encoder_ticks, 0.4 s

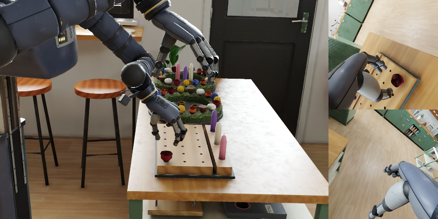R joints 91 66 -71 122 -109 86 -126, 501 -269 410, 0 0 -100, 100 0 0, 96, tips 15 -12 123, 21 106 124, 4 106 125, -13 107 122, -28 104 102. L joints 41 25 -78 119 7 -97 62, 422 43 118, 4 21 -98, -98 21 0, 47, tips 15 -16 125, 24 -78 126, 6 -78 125, -10 -40 66, -22 -39 59. Torso joints 799. Base. Camera 603 -1109 640, -15 93 -34, 98 18 3
3088,2803,1245,3432,811,3023,609,96,15,-12,123,21,106,124,4,106,125,-13,107,122,-28,104,102,2511,2327,1162,3401,2125,939,2758,47,15,-16,125,24,-78,126,6,-78,125,-10,-40,66,-22,-39,59,799,0,0,2048

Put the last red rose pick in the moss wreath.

3088,2803,1245,3432,811,3023,609,96,15,-12,123,21,106,124,4,106,125,-13,107,122,-28,104,102,2501,2325,1153,3388,2108,957,2764,47,15,-16,124,24,-78,126,6,-78,125,-10,-40,66,-21,-39,59,799,0,0,2048
